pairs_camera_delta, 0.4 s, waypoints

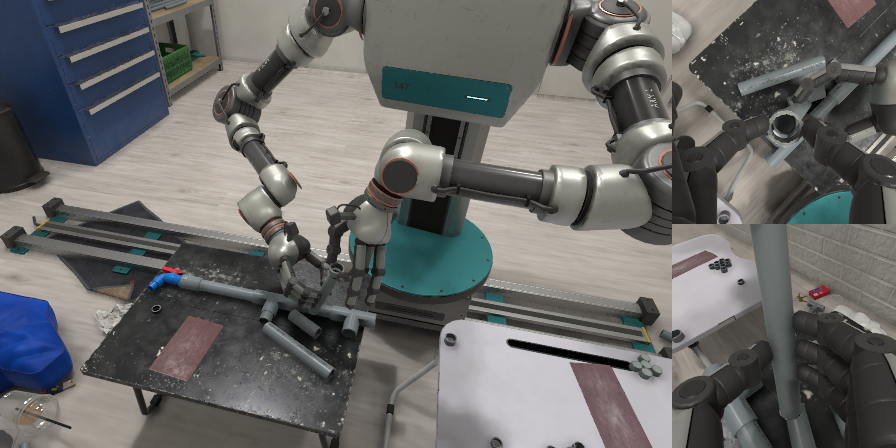R -36 139 822, 58 75 -32, -77 38 -51, 14, tips 0 -17 145, 23 14 147, 0 15 147, -23 15 146. L 5 76 727, -45 76 47, -47 -65 61, 22, tips 0 22 145, 23 -80 144, 0 -18 147, -23 -79 144. Base. Camera 1058, 2 -79 -62

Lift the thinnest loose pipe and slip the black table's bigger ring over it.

R: position x=+0 y=+0 z=+0 rotation rx=+0.1 ry=-0.1 rz=+0.1 grip=-14 thumb thumb_x=+0 thumb_y=+25 thumb_z=-12 index index_x=+0 index_y=-14 index_z=-6 middle middle_x=+0 middle_y=-15 middle_z=-6 ring ring_x=+0 ring_y=-12 ring_z=-4 | L: position x=-1 y=+4 z=+2 rotation rx=-0.1 ry=-0.1 rz=+0.1 grip=-15 thumb thumb_x=+0 thumb_y=-6 thumb_z=-2 index index_x=+0 index_y=+0 index_z=+0 middle middle_x=+0 middle_y=+6 middle_z=-2 ring ring_x=+0 ring_y=-1 ring_z=+0
